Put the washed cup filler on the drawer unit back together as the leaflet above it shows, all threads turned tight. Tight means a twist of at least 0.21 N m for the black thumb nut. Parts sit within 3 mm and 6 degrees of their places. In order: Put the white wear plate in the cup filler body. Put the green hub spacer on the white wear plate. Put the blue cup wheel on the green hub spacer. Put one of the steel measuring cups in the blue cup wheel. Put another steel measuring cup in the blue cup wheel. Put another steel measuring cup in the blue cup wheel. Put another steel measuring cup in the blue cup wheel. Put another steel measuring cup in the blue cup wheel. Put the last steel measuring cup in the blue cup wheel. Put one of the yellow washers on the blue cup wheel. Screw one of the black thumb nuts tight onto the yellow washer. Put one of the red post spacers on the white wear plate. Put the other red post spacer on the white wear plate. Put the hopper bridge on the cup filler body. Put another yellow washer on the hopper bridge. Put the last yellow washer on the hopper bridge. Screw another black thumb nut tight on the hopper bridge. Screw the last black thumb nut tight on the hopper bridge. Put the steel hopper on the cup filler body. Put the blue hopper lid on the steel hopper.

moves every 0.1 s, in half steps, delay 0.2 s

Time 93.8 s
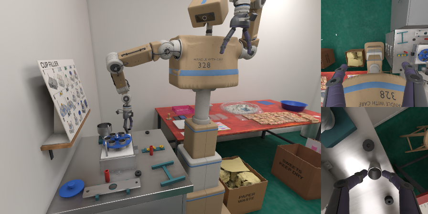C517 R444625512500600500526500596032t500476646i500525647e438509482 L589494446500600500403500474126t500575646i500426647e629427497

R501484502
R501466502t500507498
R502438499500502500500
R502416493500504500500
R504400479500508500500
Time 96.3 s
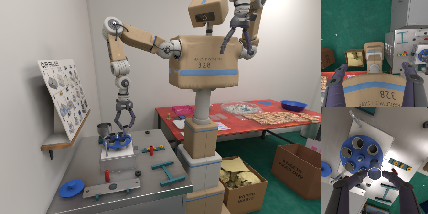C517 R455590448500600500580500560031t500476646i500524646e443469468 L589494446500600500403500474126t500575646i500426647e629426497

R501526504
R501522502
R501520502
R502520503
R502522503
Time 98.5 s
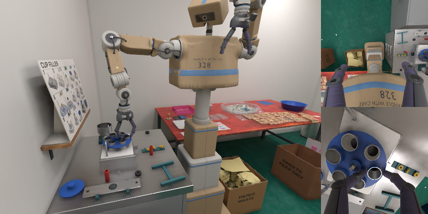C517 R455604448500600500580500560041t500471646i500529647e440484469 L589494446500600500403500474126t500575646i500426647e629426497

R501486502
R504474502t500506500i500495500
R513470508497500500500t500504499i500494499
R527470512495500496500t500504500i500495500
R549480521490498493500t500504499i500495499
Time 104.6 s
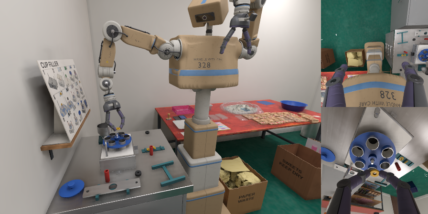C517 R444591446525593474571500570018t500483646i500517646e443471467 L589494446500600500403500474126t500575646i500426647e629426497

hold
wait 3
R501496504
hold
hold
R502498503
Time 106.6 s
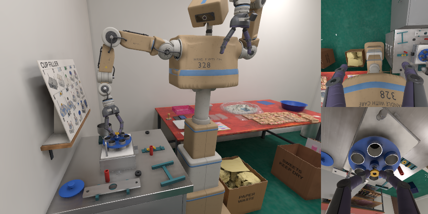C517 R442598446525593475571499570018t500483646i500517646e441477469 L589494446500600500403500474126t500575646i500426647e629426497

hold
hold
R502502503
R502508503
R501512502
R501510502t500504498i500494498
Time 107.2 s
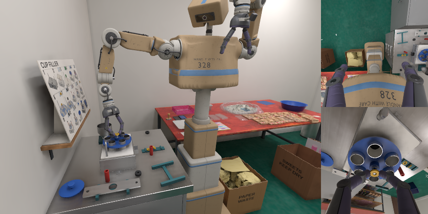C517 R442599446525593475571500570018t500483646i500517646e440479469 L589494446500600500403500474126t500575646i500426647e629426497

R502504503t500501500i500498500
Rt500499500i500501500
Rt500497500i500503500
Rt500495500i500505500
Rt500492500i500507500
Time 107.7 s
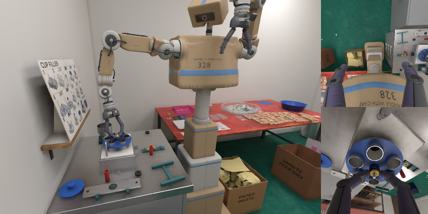C517 R442602446525593475571500570020t500482646i500519647e440481470 L589494446500600500403500474126t500575646i500426647e629426497

Rt500494500i500505500
Rt500497500
hold
R502484503
R501474504500498500500t500496500i500505500
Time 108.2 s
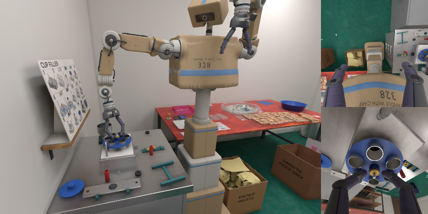C517 R442602446525593475571500570034t500474646i500525647e440481470 L589494446500600500403500474126t500575646i500426647e629426497

R496470518500494500500
R492474539501488502500
R488482567502478503500
R483490590504470505500
R485500606505466506500
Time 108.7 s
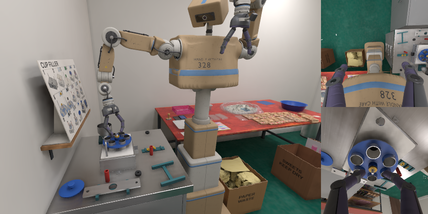C517 R442597449526594476568500573042t500470646i500529647e441477469 L589494446500600500403500474126t500575646i500426647e629426497

R489508611506464508500
R489520611506464511500
R485530606505466514500
R481540604506466515500
R479546599508468517500
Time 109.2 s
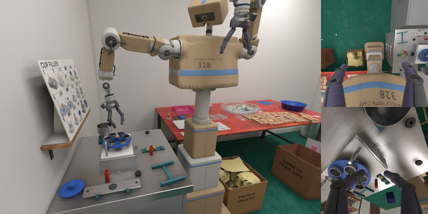C517 R438599475525596488543500590043t500470646i500530647e440480470 L589494446500600500403500474126t500575646i500426647e629426497

R478554597504468519500
R479558589503470520500
R482558582504472522500
R484554568503476520500
R486538548500482517500
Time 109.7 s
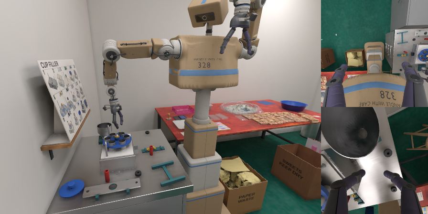C517 R431612501512599498515500599043t500470646i500530647e437495477 L589494446500600500403500474126t500575646i500426647e629426497

R493524530501488512500
R498510514
R501502504500498503500
hold
hold
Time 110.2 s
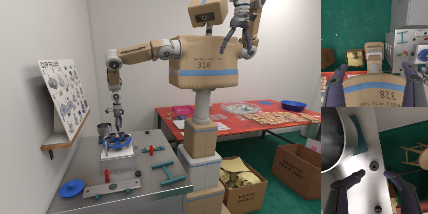C517 R428622512501600501501499600043t500470646i500530647e437505484 L589494446500600500403500474126t500575646i500426647e629426497

hold
R501498502
R501502502
R501510502
R500520500
R502530499498502501500
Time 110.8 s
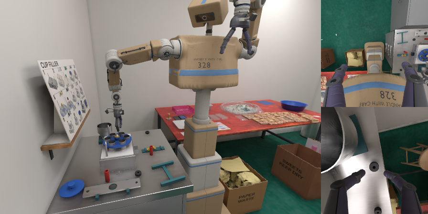C517 R428623512500600500500500600043t500470646i500530647e437505484 L589494446500600500403500474126t500575646i500426647e629426497

R503532500
R501526502
R501518502501500502500
R502514503
R501508502
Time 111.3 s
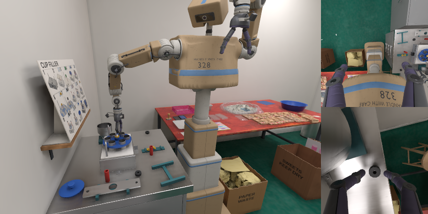C517 R428631511500600500501500600043t500470646i500530647e439512487 L589494446500600500403500474126t500575646i500426647e629426497

R501502502
hold
Rt500505500i500495500
hold
Rt500505500i500495500
Rt500505500i500495500
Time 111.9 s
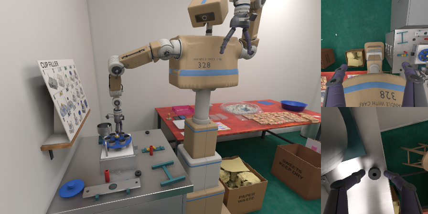C517 R428632511500600500501500600039t500472646i500528647e439513487 L589494446500600500403500474126t500575646i500426647e629426497

Rt500505500i500495500
Rt500505500i500495500
Rt500505500i500495500
Rt500501499i500498499
Rt500504498i500493497
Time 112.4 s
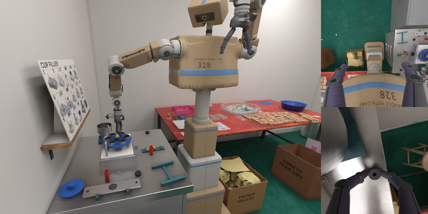C517 R428632511500600500501500600025t500480646i500522647e439513487 L589494446500600500403500474126t500575646i500426647e629426497

Rt500507497i500488496
R502496503t500509497i500487496
R503486500
R503472498500498500500
R506460481499492498500
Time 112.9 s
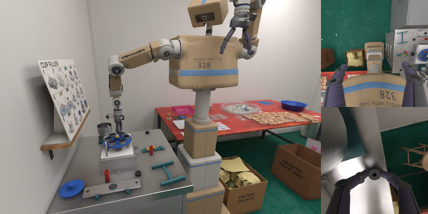C517 R428632512500600500501500600023t500480646i500520646e439513487 L589494446500600500403500474126t500575646i500426647e629426497

R510452457499484498500
R516444432500476497500
R520438420502470496500
R521434411500466497500
R521434409500466497500
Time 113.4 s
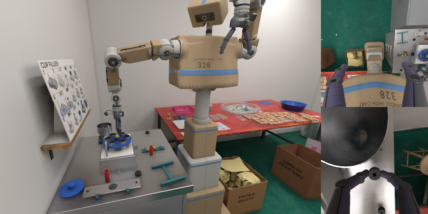C517 R430621501500600500488500599023t500480646i500520646e437502480 L589494446500600500403500474126t500575646i500426647e629426497

R522436410500466497500
R524436409499466498500
R526440412499468498500
R526438408500468500500
R524442409502468499500
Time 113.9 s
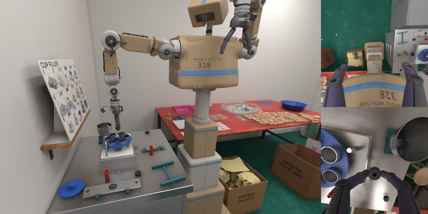C517 R435604477501600501458500591023t500480646i500520646e440480470 L589494446500600500403500474126t500575646i500426647e629426497

R523444407502468499500e525454473
R526452415500472500500e525464473
R526460425498476501500
R520472447497482502500
R514482469497490502500
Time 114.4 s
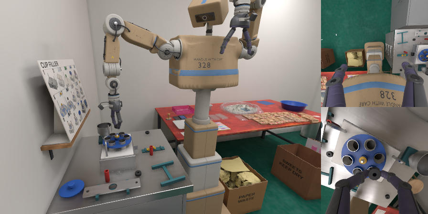C517 R442591453501600501435499576023t500480646i500520646e446466464 L589494446500600500403500474126t500575646i500426647e629426497

R509490488497496500500
R503494498
hold
hold
R498506497
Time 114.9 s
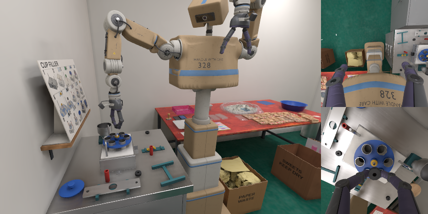C517 R444588447500600500430500572023t500480646i500520646e448463462 L589494446500600500403500474126t500575646i500426647e629427497

R495516494
R496524495
R499526498
R501524502
R501520502
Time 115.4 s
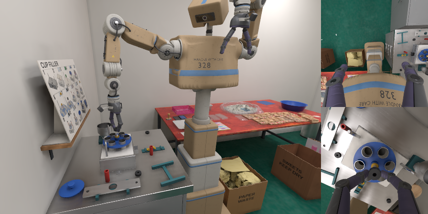C517 R443593445500600500430500572023t500480646i500520646e446469462 L589494446500600500403500474126t500575646i500426647e629427497

R501516504
R502514503
R502508503
hold
hold
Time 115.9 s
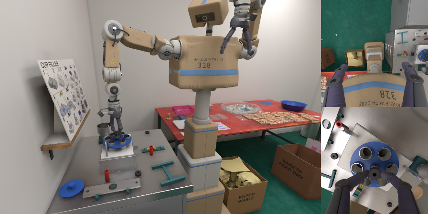C517 R443598445500600500430500572023t500480645i500520646e444474462 L589494446500600500403500474126t500575646i500426647e629427497

R502498503500508500500t500509497i500486495
R501498504500522500500t500510497i500485495
R501498504500556500500
R502498503498590501500
R504498505498608501500
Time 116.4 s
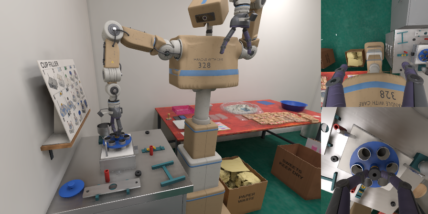C517 R443598445500600500445500584022t500481646i500520646e444474463 L589494446500600500403500474126t500575646i500426647e628427497

R502498503500610500500
R502498503500614500500
R502496503500614500500
R502496503499610498500
R502498503499612498500
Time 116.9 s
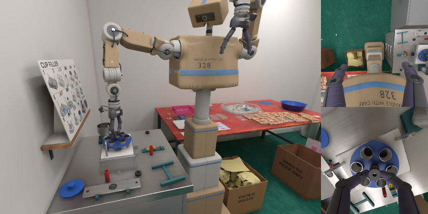C517 R443598445499600500539501592022t500481646i500520646e442475467 L589494446500600500403500474126t500575646i500426647e629427497

R502496503500612500500
R502496503500612500500
R502496503500612500500
R502496503500612500500
R502496503500612500500
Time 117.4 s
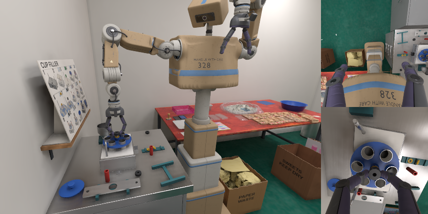C517 R443598445499600500599501517023t500480646i500520646e441477469 L589494446500600500403500474126t500575646i500426647e629427497

R502496503498612501500
R501496502498610501500
R501496502499610498500
R501496502499612498500
R501496502500612500500
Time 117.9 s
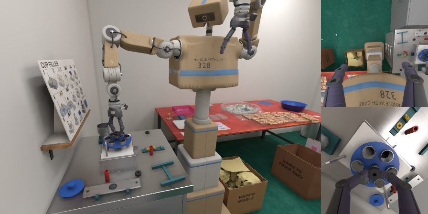C517 R443598445499600500575501434023t500480646i500520646e440478471 L589494446500600500403500474126t500575646i500426647e629427497

R501494502500610500500
R501494502498612501500
R502496503498610501500
R501494504498610501500
R500494503500612500500
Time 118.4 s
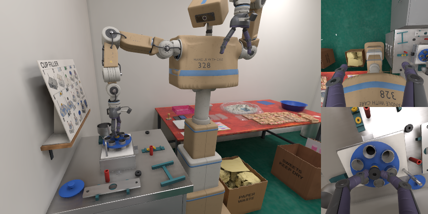C517 R443598445499600500476500403023t500480646i500520646e439479473 L589494446500600500403500474126t500575646i500426647e629427497

R500494503500604500500
R501494504500566500500
R501494504498526501500
hold
hold
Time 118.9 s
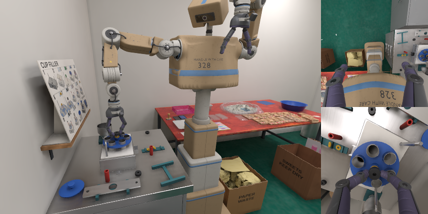C517 R443598445500600501419500441023t500480646i500520646e439480473 L589494446500600500403500474126t500575646i500426647e629427497

R502494503500504500500t500508497i500489496
R502494503500500500500t500503499i500496499
R501494504500460500500t500499500i500501500
R501494504500416500500t500497500i500503500
R502496503500394500500t500495500i500505500
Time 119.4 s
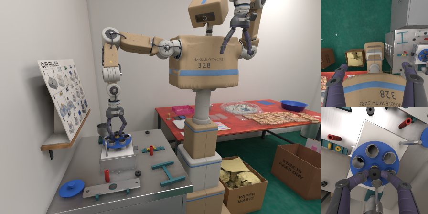C517 R443598445499600500420500440024t500480646i500520647e439480474 L589494446500600500403500474126t500575646i500426647e629427497

R502496503500392500500t500493500i500507500
R503496500500388500500t500495500
R501498502500390500500i500502500
R501498502500388500500e505496486
R502496503501390502500
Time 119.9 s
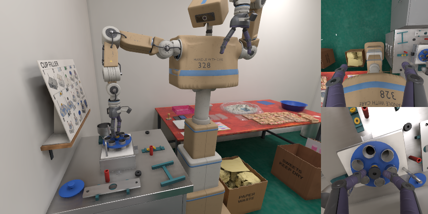C517 R443598445499600500502500400039t500472646i500528647e439478473 L589494446500600500403500474126t500575646i500426647e629427497

R502496503501390502500
R502496503500388500500
R501496504500390500500
R501496502500390500500
R501496502500390500500
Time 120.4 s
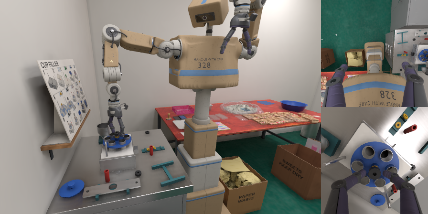C517 R443598445499600500585500447039t500472646i500528647e440477470 L589494446500600500403500474126t500575646i500426647e629426497

R502496503500390500500
R502496503500388500500
R502496503501390502500
R501496504501388502500
R502496503500388500500
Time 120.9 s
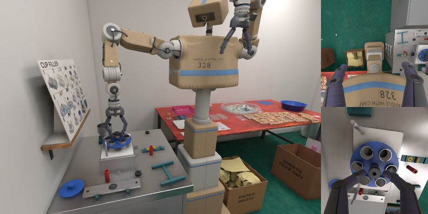C517 R443598445500600500590500543039t500472646i500528647e441476468 L589494446500600500403500474126t500575646i500426647e629426497

R502496503500390500500
R501496502500390500500
R500496503500388500500
R501496502500390500500
R502496503500390500500e508496484
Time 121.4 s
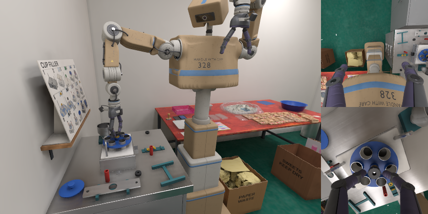C517 R443597445500600500513500599039t500472646i500528647e442474466 L589494446500600500403500474126t500575646i500426647e629426497

R502498503500390500500
R502496503500388500500
R501496502500388500500
R502496503500390500500e511496479
R501496504500398500500
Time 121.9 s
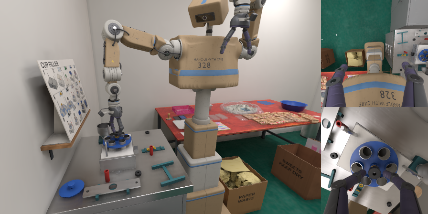C517 R443597445500600501423499564039t500472646i500528647e444473462 L589494446500600500403500474126t500575646i500426647e629426497

R501496504500432500500
hold
R501496502
Rt500505500i500495500
hold
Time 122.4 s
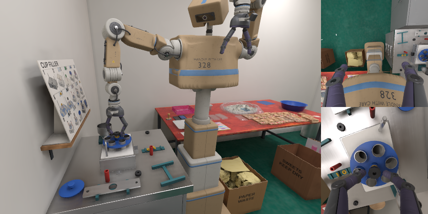C517 R443597445499600501401499510039t500472646i500528647e447472458 L589494446500600500403500474126t500575646i500426647e629426497

Rt500505500i500495500
Rt500505500i500495500
Rt500505500i500495500
Rt500505500i500495500
Rt500503499i500495499
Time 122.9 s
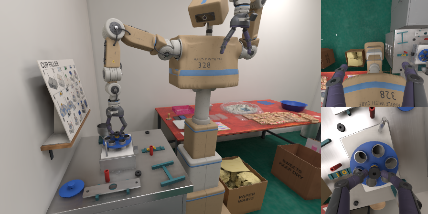C517 R443597445499600501401499511025t500479647i500521647e447472458 L589494446500600500403500474126t500575646i500426647e629426497

Rt500508497i500488496
Rt500512495i500481492
Rt500513495i500480492
R502496503500506500500t500514495i500480492
R502496503498544501500
R501496504498584501500
R501496504499606498500
R501496504499610498500
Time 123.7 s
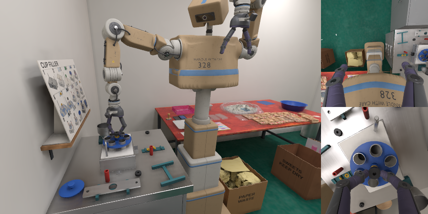C517 R443597445499600500405499531022t500481646i500519647e446472459 L589494446500600500403500474126t500575646i500426647e629426497

R502496503500612500500
R502496503500610500500
R502496503500612500500
R502496503498612501500
R502496503500610500500
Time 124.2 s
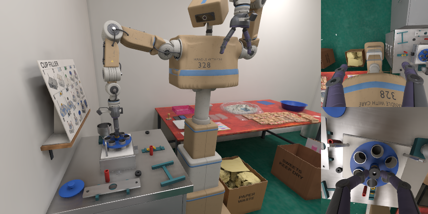C517 R443597445500600500473500596022t500480646i500519646e443474464 L589494446500600500403500474126t500575646i500426647e629426497

R502496503500610500500
R502496503500610500500
R502496503500612500500
R502496503500610500500
R502496503500610500500
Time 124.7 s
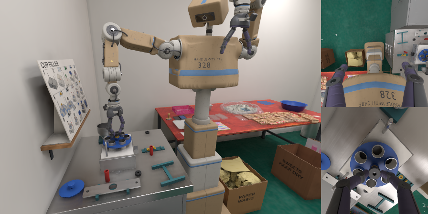C517 R443598445500600500566500575022t500480646i500519646e442475467 L589494446500600500403500474126t500575646i500426647e629426497

R502496503500608500500
R502496503500612500500
R502496503498612501500
R502496503498612501500
R502496503500610500500
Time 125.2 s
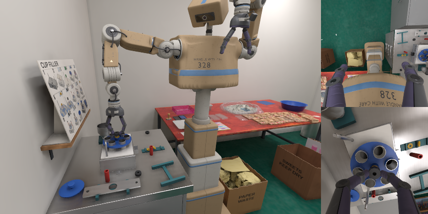C517 R443598445499600500597501476022t500480646i500519646e440477470 L589494446500600500403500474126t500575646i500426647e629426497

R502496503499608498500
R501496502500612500500
R502496503500610500500
R502496503498610501500
R502498503498612501500
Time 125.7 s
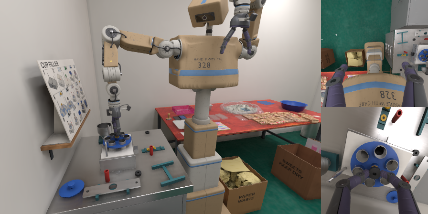C517 R443598445499600501543501409022t500480646i500519646e440478472 L589494446500600500403500474126t500575646i500426647e629426497

R502496503500610500500
R501496502499612498500
R501498502497610500500
R502496503498602501500
R502496503500564500500
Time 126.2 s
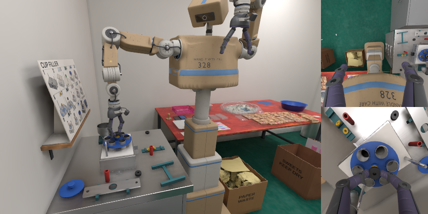C517 R443598445500600500447500415022t500481646i500519646e439479473 L589494446500600500403500474126t500575646i500426647e629426497

R501496502500526500500
hold
hold
hold
hold
hold
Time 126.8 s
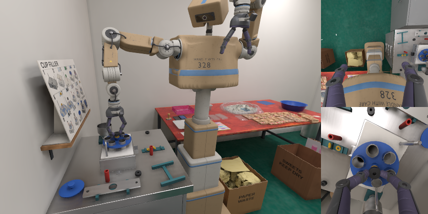C517 R443598445499600500419500442022t500481646i500519646e439479474 L589494446500600500403500474126t500575646i500426647e629426497

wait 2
R501496502500504500500t500507498i500490497
R501496502500500500500t500499500i500499500
R501496502500462500500t500498500i500502500
R502496503500418500500t500496500i500504500
R501496504500394500500t500493500i500508500
R501496504500388500500t500493499i500508499
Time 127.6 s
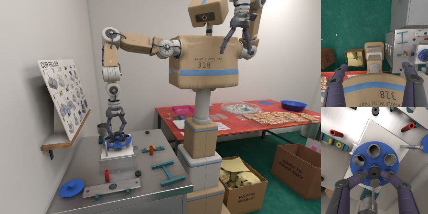C517 R443598445500600500437500422028t500477646i500522647e439479473 L589494446500600500403500474126t500575646i500426647e629426497

R502496503500388500500t500496500i500504500
R502498503500390500500i500501500
R501498502500388500500t500501500e504496489
R502498503500388500500
R502496503501390502500
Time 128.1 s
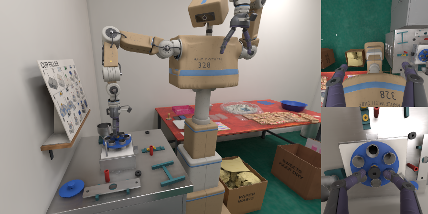C517 R443598445500600500523500403040t500471646i500528647e439478472 L589494446500600500403500474126t500575646i500426647e629426497

R501496502500390500500
R501496504500390500500
R501496504500390500500
R502496503500388500500
R502498503500386500500
